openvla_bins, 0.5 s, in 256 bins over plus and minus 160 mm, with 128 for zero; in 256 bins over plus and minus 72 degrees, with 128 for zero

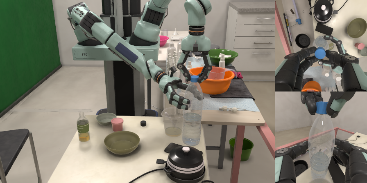R 232 36 1253, 63 51 -58, -76 27 -59, 68, tips 0 -45 175, 15 46 178, -15 45 178. L 232 -61 1208, 3 92 39, -99 -3 13, 20, tips 0 22 176, 15 -23 178, -15 -18 177. Camera 737, -3 -92 -39

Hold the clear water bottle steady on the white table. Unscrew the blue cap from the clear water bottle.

128 128 128 128 128 128 90 128 128 128 128 128 128 128 128 128 126 128 126 126 48 94 8 128 128 128 128 128 128 128 128 128
